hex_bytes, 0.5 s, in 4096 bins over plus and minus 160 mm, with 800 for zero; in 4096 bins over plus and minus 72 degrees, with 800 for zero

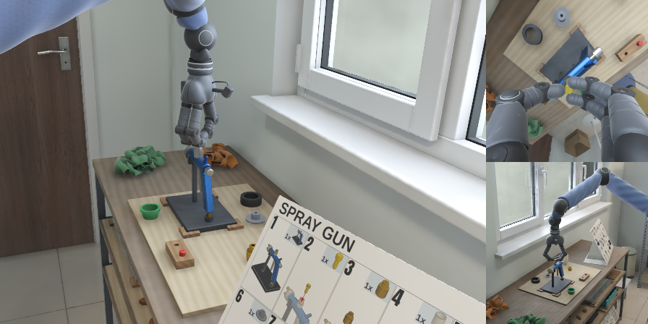R -97 402 1197, -1 100 0, -43 -1 -90, 2, tips 0 -15 158, 15 10 160, -15 10 160. Camera 603, 1 35 94, 100 -3 0

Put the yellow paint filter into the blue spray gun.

80C803820800800800F538007D7806800826804800831804
